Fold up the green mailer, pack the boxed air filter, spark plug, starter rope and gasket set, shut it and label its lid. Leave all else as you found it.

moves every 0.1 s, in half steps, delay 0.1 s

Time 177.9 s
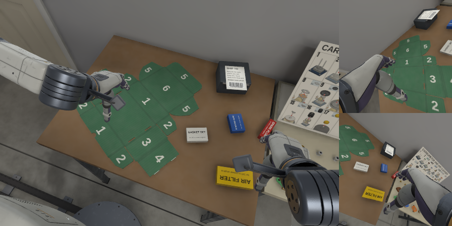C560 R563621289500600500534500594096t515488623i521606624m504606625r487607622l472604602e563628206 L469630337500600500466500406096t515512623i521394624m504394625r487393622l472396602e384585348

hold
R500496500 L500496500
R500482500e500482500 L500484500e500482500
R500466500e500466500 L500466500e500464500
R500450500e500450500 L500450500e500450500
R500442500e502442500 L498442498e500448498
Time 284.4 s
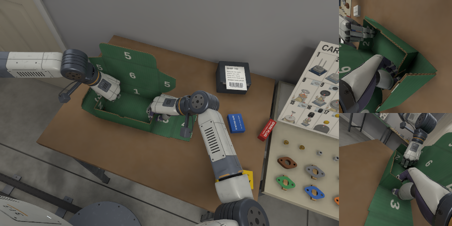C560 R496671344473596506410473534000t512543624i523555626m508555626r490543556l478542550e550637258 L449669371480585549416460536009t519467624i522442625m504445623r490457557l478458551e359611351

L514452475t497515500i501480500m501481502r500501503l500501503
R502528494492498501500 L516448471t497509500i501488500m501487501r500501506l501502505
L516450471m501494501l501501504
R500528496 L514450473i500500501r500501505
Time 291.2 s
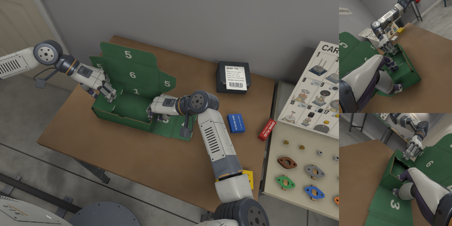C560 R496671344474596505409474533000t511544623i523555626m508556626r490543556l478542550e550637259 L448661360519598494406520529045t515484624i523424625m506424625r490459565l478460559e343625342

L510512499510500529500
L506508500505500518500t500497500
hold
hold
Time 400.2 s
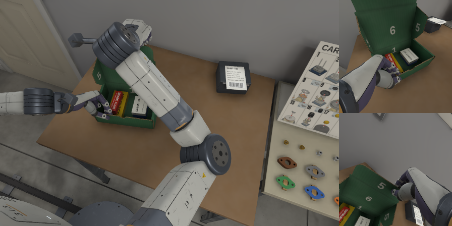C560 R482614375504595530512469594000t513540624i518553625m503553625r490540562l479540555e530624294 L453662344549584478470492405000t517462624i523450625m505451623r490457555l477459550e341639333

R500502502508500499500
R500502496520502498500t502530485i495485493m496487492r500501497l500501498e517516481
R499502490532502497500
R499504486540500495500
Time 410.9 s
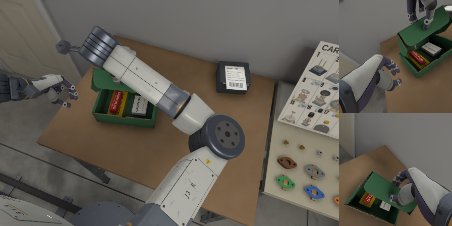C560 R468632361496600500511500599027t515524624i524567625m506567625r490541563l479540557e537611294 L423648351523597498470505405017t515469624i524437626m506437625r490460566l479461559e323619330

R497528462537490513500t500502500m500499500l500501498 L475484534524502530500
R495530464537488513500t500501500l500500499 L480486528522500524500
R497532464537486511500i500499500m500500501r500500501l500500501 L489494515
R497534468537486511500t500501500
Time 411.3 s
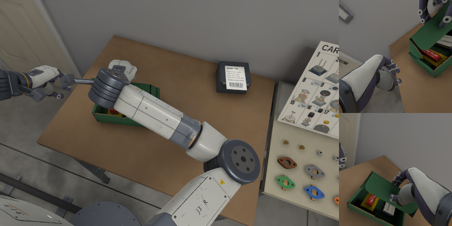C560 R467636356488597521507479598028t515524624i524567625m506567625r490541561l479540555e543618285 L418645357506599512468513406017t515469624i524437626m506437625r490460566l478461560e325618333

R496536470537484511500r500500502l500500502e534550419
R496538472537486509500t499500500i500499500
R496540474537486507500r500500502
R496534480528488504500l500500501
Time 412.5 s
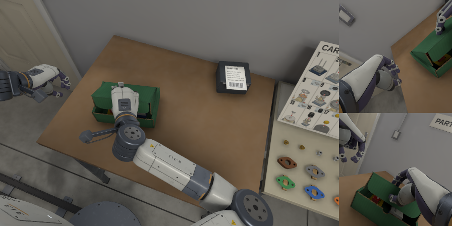C560 R466646348476580555496443582030t515523624i524568625m506568625r490541565l479539558e551635261 L417645358505599513468514406017t515469624i524437626m506437625r490460566l478461560e325618333

R499534488532500497500t500506499i499495499m500497499r500500498l500501498
R499532484534500497500i499496499m500497500r500500497l500500497e481552441
R497530482530500496500t500503499i500497499
R499520484509498491500t500502500i500498500m500498500r499501498l500501498
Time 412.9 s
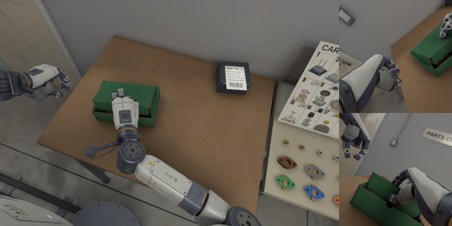C560 R466651347477568569495428569029t515524624i523568625m506568625r491540563l479539557e548644251 L417645358505599513468514406017t515469624i524437626m506437625r490460566l478461560e325618333

R499510488487494485500t500501500m500498499l500501500
R501502492474492480500i500498500r499500500
R502504494470492480500m500499500r500500501
R500506494467494483500t499500500i500498499r500499502l500499501
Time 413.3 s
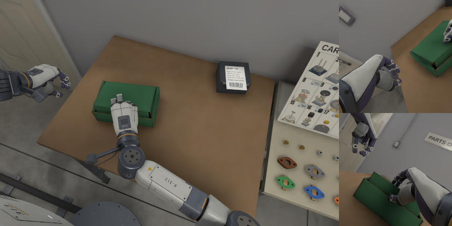C560 R466654344481574565486432572029t515524624i524569626m506568625r490541562l478540556e550640253 L417645358505599513468514406017t515469624i524437626m506437625r490460566l478461560e325618333

R500510494465496485500l501499502
R498516494467496489500i500501499m500501499r500499503l501499503
R498522494471498492500i500502500m500501499r500500502l500500502
R500526496480500496500r500500502e500484522
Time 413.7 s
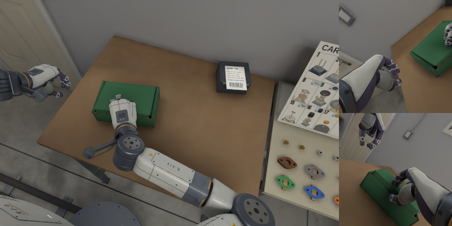C560 R466657342487587547478451584030t515524624i524568625m506570625r490540565l479539559e552633261 L417645358505599513468514406017t515469624i524437626m506437625r490460566l478461560e325618333

R500528498488500497500l500500501
R500520498
Rm500497500
Ri500499500
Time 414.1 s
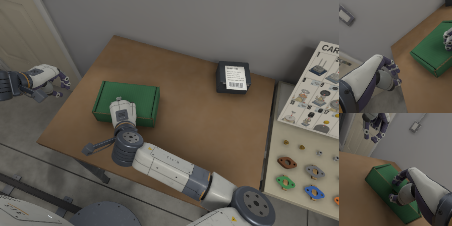C560 R466660342489590541477457587032t515524624i524570625m506572625r490540566l478539560e552632262 L417645358505599513468514406017t515469624i524437626m506437625r490460566l478461560e325618333

Rm500495500
hold
R500488500m500494500 Lt500511500i500489500m500489500
R500452500
R521430510504504500500m500495499
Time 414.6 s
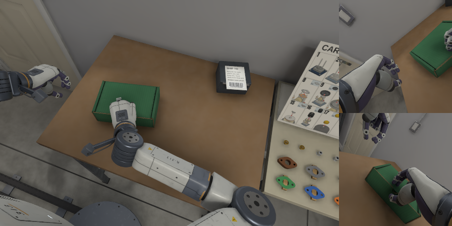C560 R466659341489591541477458588030t515524624i524569625m506568625r490540566l478539560e552632262 L417645358505599513468514406027t515474625i524432626m506432625r490460566l478461560e325618333

R554438522512508501500m500501500
R590470527516512503500m500503500e537468439
R608494522516512503500
R616506515514510501500
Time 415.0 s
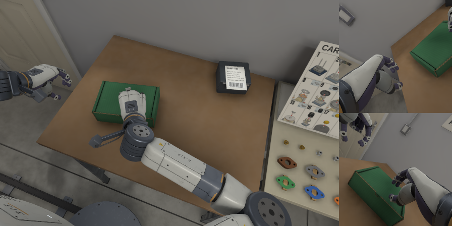C560 R477649346491587548482451585030t515524624i524569625m506569625r490540566l478539560e556626259 L417645358505599513468514406039t515480624i524426626m506426625r490460566l478461560e325618333

R613512511514510501500t501500500
R613510511514510501500 L514500503498500502500
R613510509514510501500 L541500507496500502500
R613510509514508501500e513478433 L565502509494500502500
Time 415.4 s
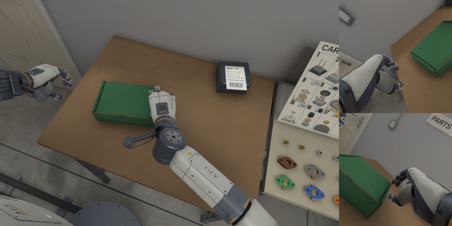C560 R502650348494582557489442581030t515524624i524569625m506569625r490540566l478539560e563621238 L420645358504599512468513406039t515480624i524426626m506426625r490460566l478461560e329619336

R615512511514510501500 L575502512494498502500
R613512511514510501500 L575502512494498502500
R613512511514510501500 L573500510494498502500e587506537
R613510511512510501500 L573502510492498503500
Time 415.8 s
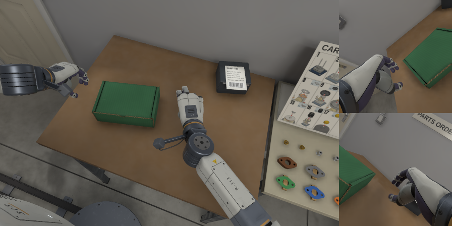C560 R522652351497577564493436576030t515524624i524569625m506569625r490540566l478539560e564619230 L433645360503600508469509405039t515480624i524426626m506426625r490460566l478461560e342622342

R611510511512510501500 L573502510492498503500
R611508511514510501500 L559502509494498502500
R611510511514510501500
R611510511514510501500 L508500501
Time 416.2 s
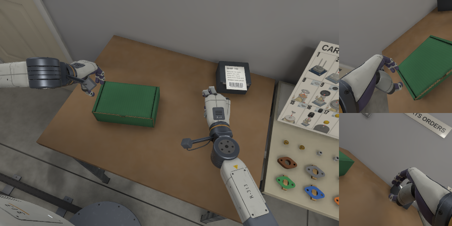C560 R544654353500571571498429571030t515524624i524569625m506569625r490540566l478539560e562622223 L445646362501600504470504405039t515480624i524426626m506426625r490460566l478461560e357623347

R609510511514510501500
R602514522514510501500
R592518541512510501500
R562518547510508501500 L500500500
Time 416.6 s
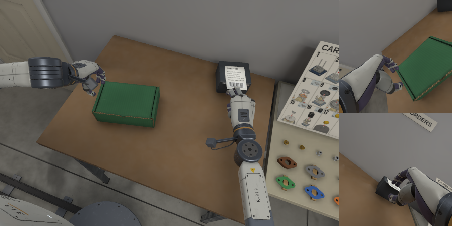C560 R564656357504564576503423564030t515524624i524569625m506569625r490540566l478539560e556636222 L446645362501600504470504405039t515480624i524426626m506426625r490460566l478461560e359623348

R531508532
hold
hold
R498500498
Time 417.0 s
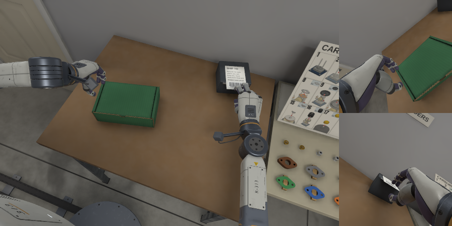C560 R570658362506562578505421562030t515524624i524569625m506569625r490540566l478539560e551644230 L446645362501600504470504405039t515480624i524426626m506426625r490460566l478461560e359623348

R500502502t500505500i500496500m500495500
R501502518
R503500536t500505500i500495500m500495500
R504500548t500504500i500495500m500495500
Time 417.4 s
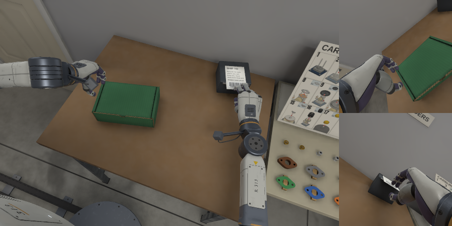C560 R571658365506562578505421562021t515529624i524565625m506565625r490540566l478539560e551644233 L446645362501600504470504405039t515480624i524426626m506426625r490460566l478461560e359623348

R504500546t500504500i500495500m500495500
R502500530502500498500t499504500i500495500m500495500
R501498512t499504500i500495500m500495500
Rt500504500i500495500m500495500
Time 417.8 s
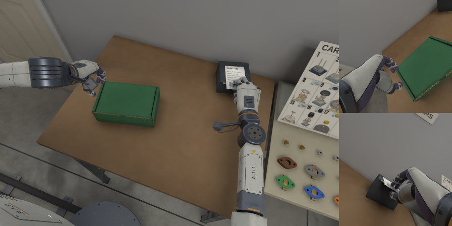C560 R571658371506561579504421561012t515533624i524559625m506559625r490540566l478539560e550644239 L446646362501600504470504405039t515480624i524426626m506426625r490460566l478461560e359623348

Rt500505500i500495500m500495500
Rt500505500i500495500m500494500
Rt500501500i500494500m500499500
Rt501507498i499497499m500496498r500500499l500500499
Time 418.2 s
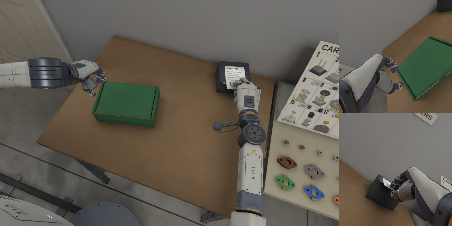C560 R571657371507561579504421561005t515535625i525554626m507556627r490540566l478539560e550645239 L446645362501600504470504405039t515480624i524426626m506426625r490460566l478461560e359623348

Rt501514495i498495497m499493496r500500497l501500497
Rt502519493i497493496m499491495
Rt502516494r500500497l501501497
Rt502512495i498491496m499490494r500500497l501501497
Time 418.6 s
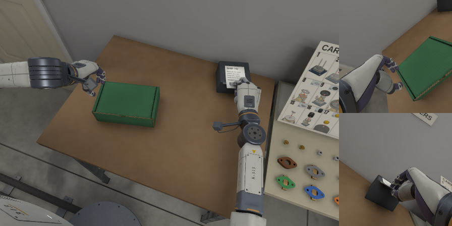C560 R571657371507561579504420560000t515541623i524555625m506556626r490540563l479539557e550645239 L445645362501600504470504405039t515480624i524426626m506426625r490460566l478461560e359623348

hold
Rr500500497l500500498
R502502500t502511496m500490495r500501497l500500498
R502492498
